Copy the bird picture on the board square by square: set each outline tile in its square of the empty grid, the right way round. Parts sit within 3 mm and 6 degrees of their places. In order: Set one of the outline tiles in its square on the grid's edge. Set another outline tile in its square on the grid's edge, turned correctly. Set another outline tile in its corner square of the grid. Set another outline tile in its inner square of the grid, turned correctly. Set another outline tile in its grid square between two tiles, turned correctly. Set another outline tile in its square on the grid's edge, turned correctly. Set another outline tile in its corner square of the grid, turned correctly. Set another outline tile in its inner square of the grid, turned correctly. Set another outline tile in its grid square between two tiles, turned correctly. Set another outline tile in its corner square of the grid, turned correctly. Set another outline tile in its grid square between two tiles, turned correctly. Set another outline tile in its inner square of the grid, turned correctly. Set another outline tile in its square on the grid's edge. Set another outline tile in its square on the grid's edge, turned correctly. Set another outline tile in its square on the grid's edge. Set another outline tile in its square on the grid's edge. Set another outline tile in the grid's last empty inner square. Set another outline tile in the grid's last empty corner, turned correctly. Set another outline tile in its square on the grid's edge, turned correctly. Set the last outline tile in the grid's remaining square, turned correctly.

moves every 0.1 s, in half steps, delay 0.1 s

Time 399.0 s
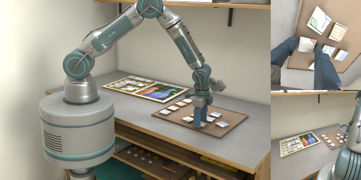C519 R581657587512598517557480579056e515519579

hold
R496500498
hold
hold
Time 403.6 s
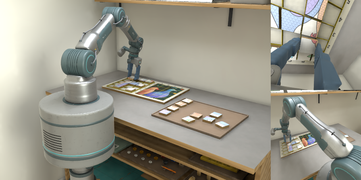C519 R489651756483598512423479560046e470540671

hold
R500498497
hold
R500502497
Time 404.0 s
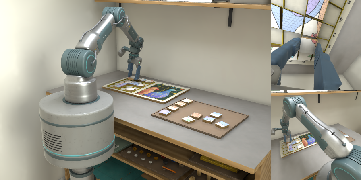C519 R489651755483598512423479560046e470540671

R499510498499500498500
R500518500
R500518500
R499514498500500500500
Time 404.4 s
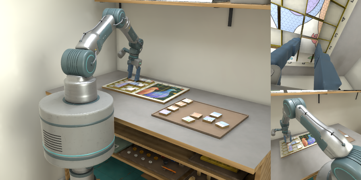C519 R489654756484598512423480560046e470542671

R499506496
R499504496500500500510
R500500497
hold
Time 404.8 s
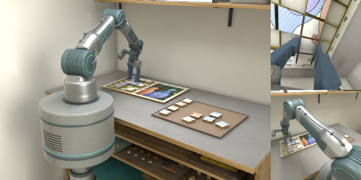C519 R489656756484598511423480560046e470543672

hold
hold
hold
hold
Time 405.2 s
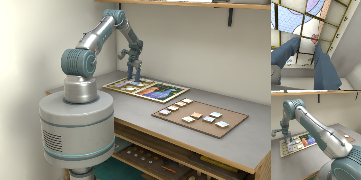C519 R489656756484598511423480560056e470543672

hold
R499492496
R500480497
R503466490
R513458476500496500500
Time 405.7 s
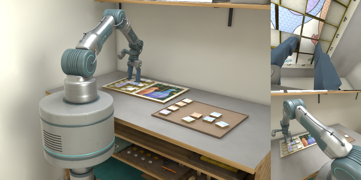C519 R489655756483598511423480560056e470543672

R525458453500490500500
R541464427500486500500
R555472405500482500500
R562480390500480500500
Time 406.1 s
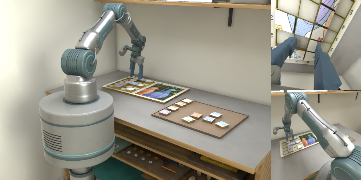C519 R494647747483598511419480555056e472533666

R566488382498478501500
R568494378498478501500
R570498380498478501500
R568498381499478498500
